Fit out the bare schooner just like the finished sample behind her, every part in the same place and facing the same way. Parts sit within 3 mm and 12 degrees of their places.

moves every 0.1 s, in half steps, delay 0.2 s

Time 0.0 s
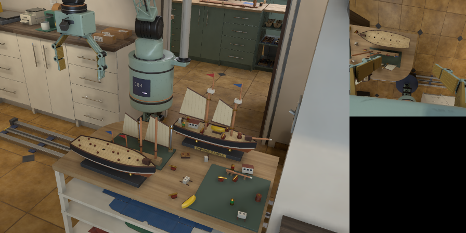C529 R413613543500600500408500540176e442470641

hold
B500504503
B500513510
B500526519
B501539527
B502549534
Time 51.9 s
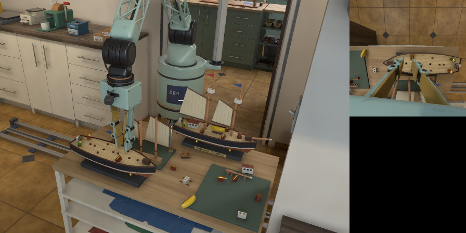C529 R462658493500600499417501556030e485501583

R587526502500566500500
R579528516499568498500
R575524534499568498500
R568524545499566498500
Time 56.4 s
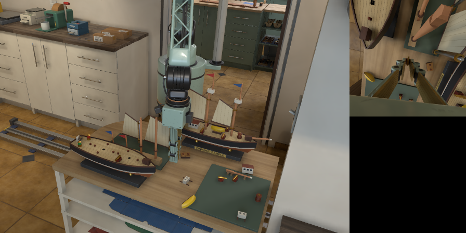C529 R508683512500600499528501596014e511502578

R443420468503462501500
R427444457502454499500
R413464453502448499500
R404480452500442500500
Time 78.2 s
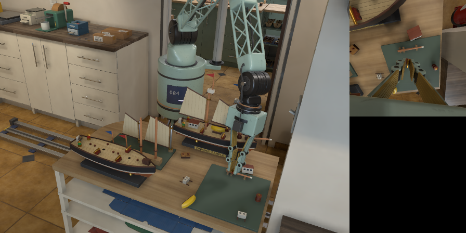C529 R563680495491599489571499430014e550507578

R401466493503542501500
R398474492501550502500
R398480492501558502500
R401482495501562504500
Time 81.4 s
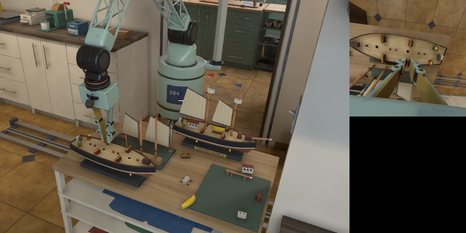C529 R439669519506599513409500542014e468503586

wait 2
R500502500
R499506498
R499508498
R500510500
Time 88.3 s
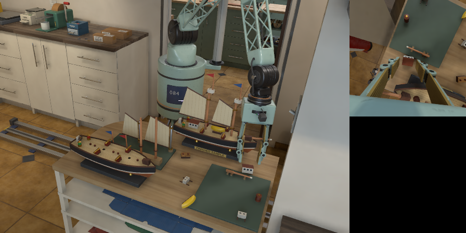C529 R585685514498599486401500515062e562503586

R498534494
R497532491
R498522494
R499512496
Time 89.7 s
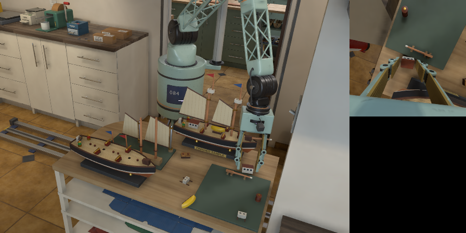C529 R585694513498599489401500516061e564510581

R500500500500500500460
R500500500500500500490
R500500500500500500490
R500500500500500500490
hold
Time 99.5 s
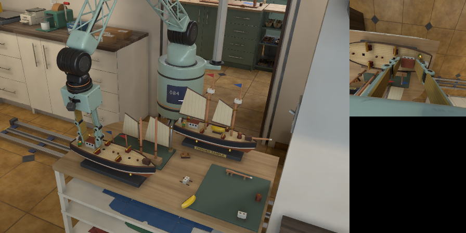C529 R424669516506599513410500543055e459508586

R527418504500508500500
R549422509500512500500
R571430512500512500500
R585446516502514499500
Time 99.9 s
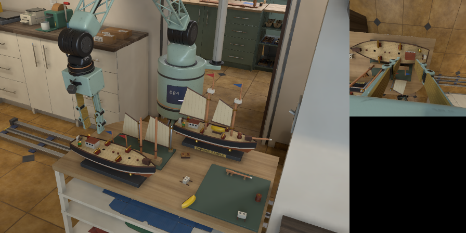C529 R428653517506599511411500547055e463500592

R592456518502518499500
R597464518500520500500
R601472517500524500500
R601478517499526498500
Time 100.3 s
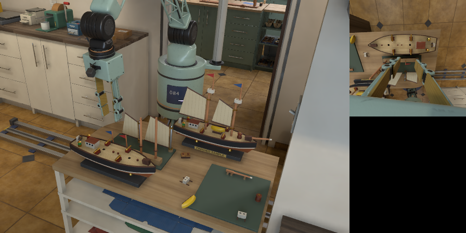C529 R450640521505599509419499559055e479485602

R603482518499528498500
R604486520498532501500
R603492518498534501500
R602498521499534498500
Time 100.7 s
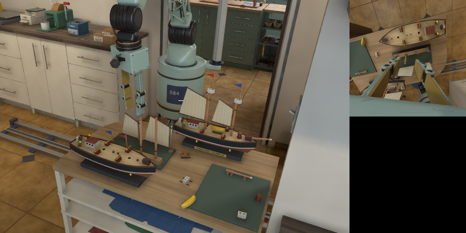C529 R472636526505600505434499575055e492476609

R601506519499534498500
R601520517498532501500
R597532518498530501500
R588548517500530500500
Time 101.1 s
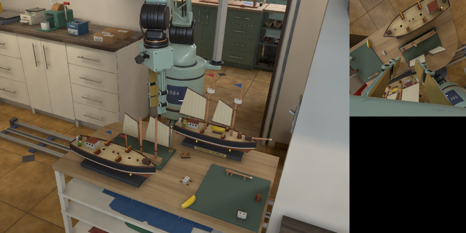C529 R495638530503600502456500590055e504472613

R581560515500528500500
R570576513500524500500
R556586511500522500500
R540594508497518499500
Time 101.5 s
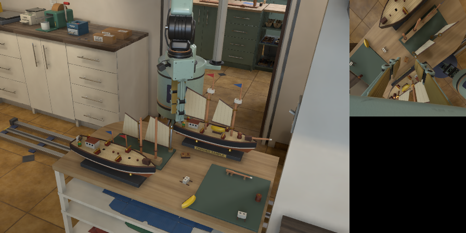C529 R513651534501600501476499597055e514475608

R532598506497514499500
R520592504497512499500
R511584503499510498500
R505570503499508498500
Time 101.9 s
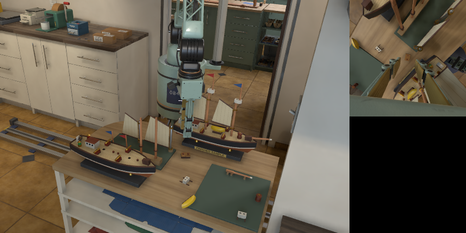C529 R520669535500600501487499599055e518482598

R503556501498506501500
R502536499
R502522499
R500514500
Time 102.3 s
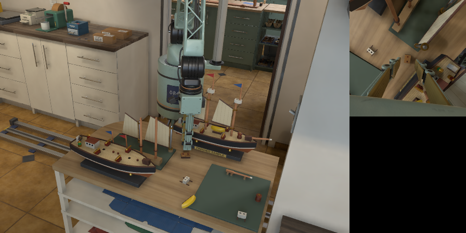C529 R521684536500600501493499600055e519492587

R500508500
R500504500
hold
hold
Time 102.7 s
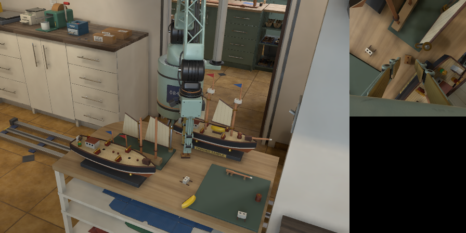C529 R521686535500600501493499600055e520495585

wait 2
R500524500499500498487
R498546501
R498546501500498500500
R501528502
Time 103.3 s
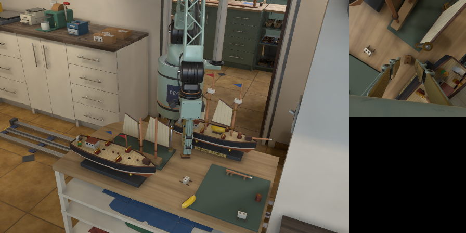C529 R521690536501600500493500600055e520496583

R502518499
R499512498
R500504500
hold
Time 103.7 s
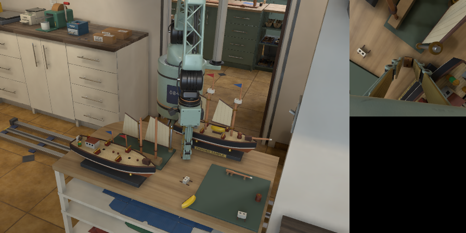C529 R521696536500600501492499600042e520502578

hold
R501500502
hold
hold
hold
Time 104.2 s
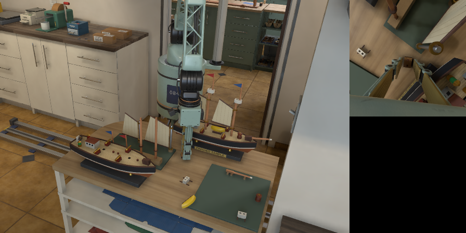C529 R521697536500600500492500600042e520502578

R500500500500500500460
R500500500500500500460
R500500500500500500460
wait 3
R500500500500500500468
hold
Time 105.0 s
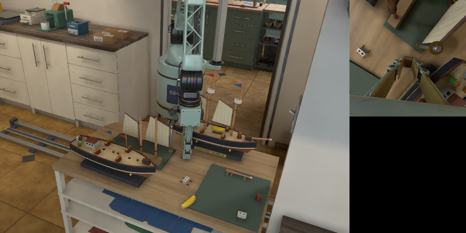C529 R521697536500600500492500600027e520502578

hold
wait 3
R500484500
R499466498
R497444497500502500500
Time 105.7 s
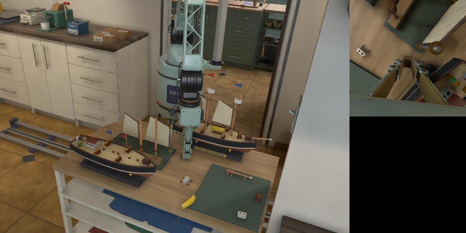C529 R521695536500600500492500600027e520501579

R494432489500504500500
R487422473502506499500
R480422452502508499500
R471432432502510499500
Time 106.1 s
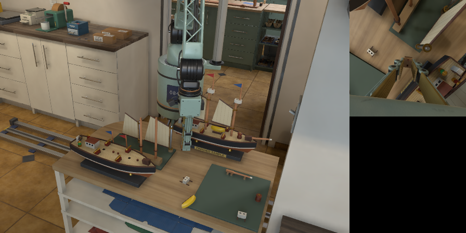C529 R520681533500600499495501600027e518491588

R464446417500510500500
R459462408500512500500
R458474406498516501500
R450482407498518501500
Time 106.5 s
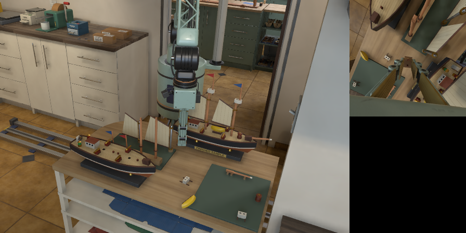C529 R514669519501600501501499600027e515490590

R441484412496520501500
R427482425496520501500
R414480444497520503500
R403482469497520503500
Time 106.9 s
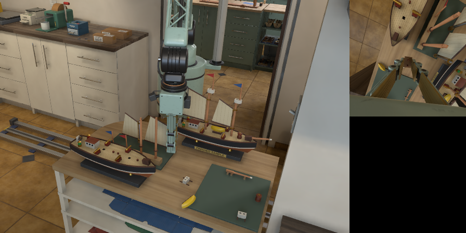C529 R503664499501600502516498599027e509496583

R400484491496520501500
R397482513496518501500
R397484526499516503500
R399490534499514503500
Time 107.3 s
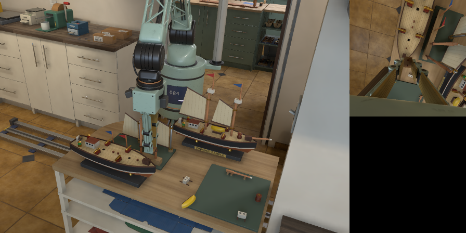C529 R479659494502600500532499595027e494498583

R405500536501512504500
R413512535501508504500
R425526527501506504500
R448538520501506502500
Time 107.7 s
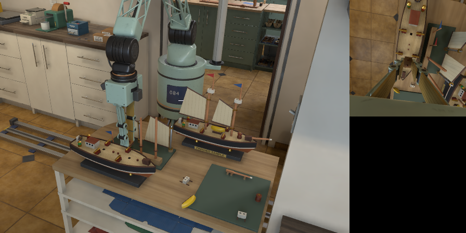C529 R460658501502600499539500592027e485497587

R470542512
R489536506501502504500
R496526501
R500514500
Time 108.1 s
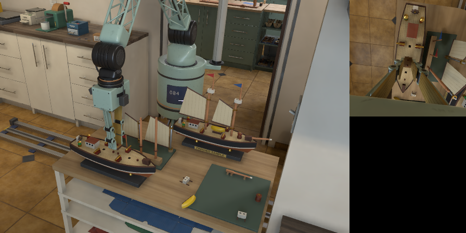C529 R450666504502600500542500591027e477500586

R500508500
hold
hold
hold
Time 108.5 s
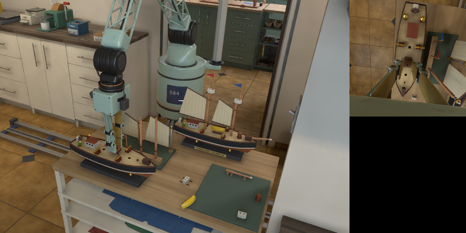C529 R450669505500600500543500590027e477502584

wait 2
R502502499
R502506499
R502508499
R502510499
R502510499
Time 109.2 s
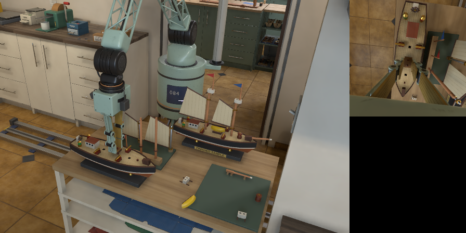C529 R450670504500600500543500590027e477503584

R500510500
R500508500
R500508500
R500508500
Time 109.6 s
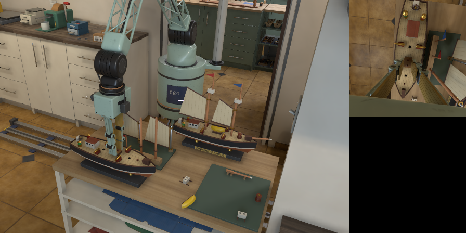C529 R450673504500600500543500590027e476504583

hold
R500504500500500500500
hold
hold
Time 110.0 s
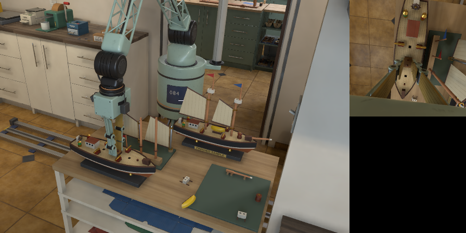C529 R450673504500600500543500590027e476504583

R500500500
hold
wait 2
R500500500500500500510
hold
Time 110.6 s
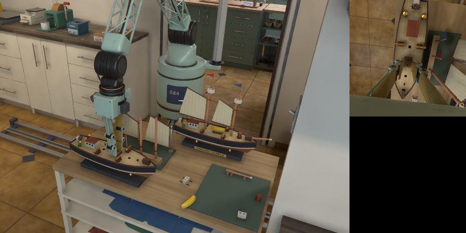C529 R450673504500600500543500590027e476504583

hold
hold
hold
hold
hold
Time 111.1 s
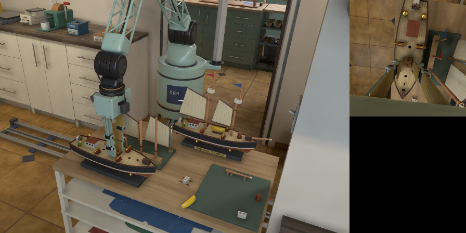C529 R450673504500600500543500590037e476504583

hold
R500478500
R503454497
R518436490498494501500
R539436477496486501500
R566452463494478502500
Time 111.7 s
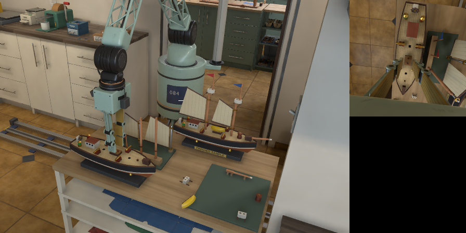C529 R451666504500600499542501591037e477501585

R585474452491474503500
R595496445486466503500
R597504444484458501500
R595512443478450499500
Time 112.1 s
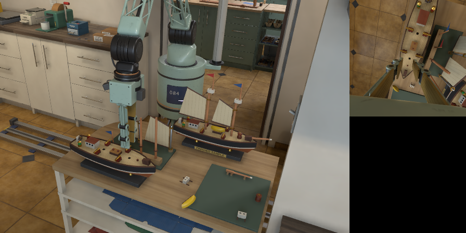C529 R469657494499600492522508597037e490495587

R594516446478446497500
R585520452477450495500
R576524456478456492500
R572528457482458491500
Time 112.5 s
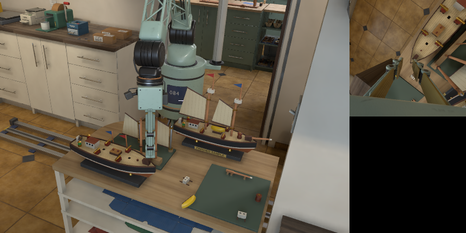C529 R490660482505598478484522596037e498496585

R578536455484460489500
R578550455484464489500
R569560460486470490500
R555564469489478491500
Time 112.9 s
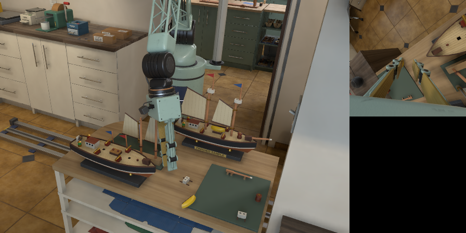C529 R507669473517594471458533585037e502503578

R539562478491484492500
R525552485494490494500
R514538491494494496500
R507524496
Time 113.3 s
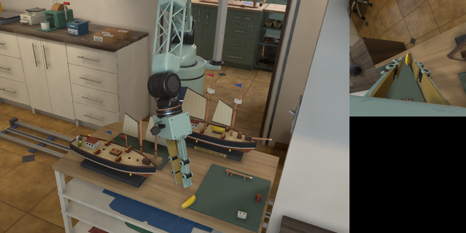C529 R516681468524592470449538577037e503513570

R504512499
R502508499
R502504499
hold
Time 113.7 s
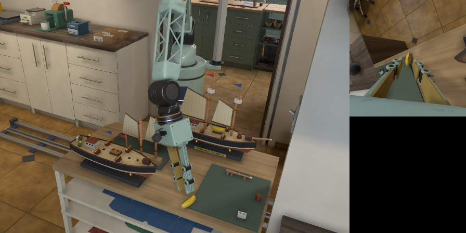C529 R517685468526591469448540576037e503516568

hold
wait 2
R507522496
R516540492501498502500
R516542492
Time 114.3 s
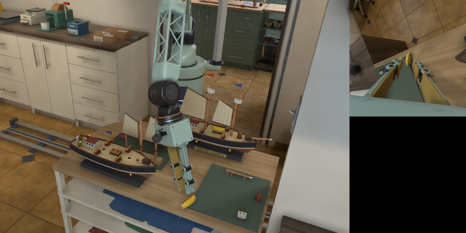C529 R518685467526591469448541575037e503517567

R509526497501500502500
R505516496
R505512496
hold
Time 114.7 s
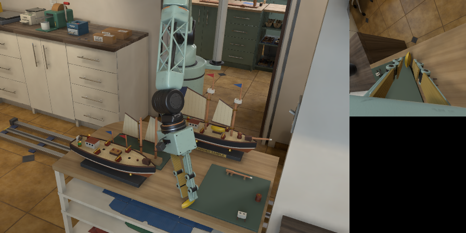C529 R521693466525592470447539575037e505522564

hold
hold
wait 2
R500500500500500500463
hold
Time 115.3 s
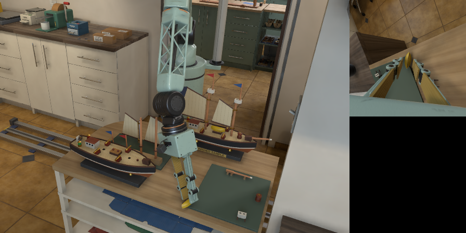C529 R521694466525592470447539575037e506523563

hold
hold
hold
hold
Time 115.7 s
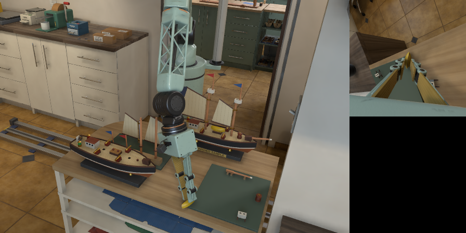C529 R521693466525592469447539575013e505522564

hold
hold
R500500500500500500500
hold
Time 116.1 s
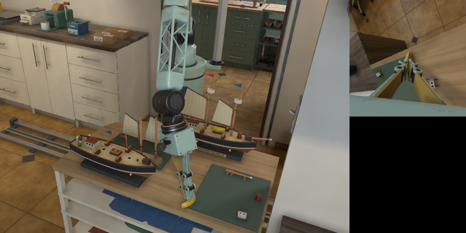C529 R521692466526592469447540575000e505522564

hold
hold
hold
hold
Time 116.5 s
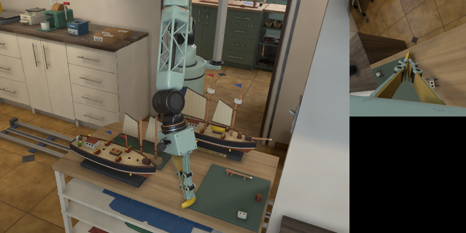C529 R521692466525592469447540575000e505522564

hold
hold
R500500500
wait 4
R500500500500500500533
hold
hold
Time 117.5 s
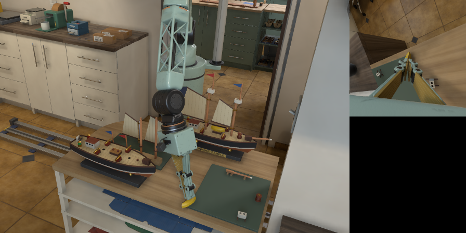C529 R521692466525592469447540575000e505522564

hold
hold
hold
hold
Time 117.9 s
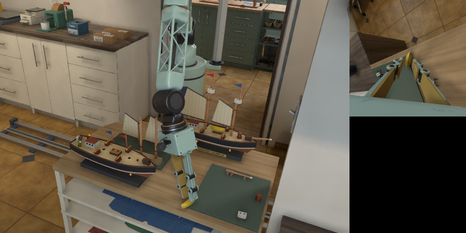C529 R521692466525592469447540575039e505522564

hold
R497512492509502501493
R496524487520504502500
R496528487520502502500
R496516495
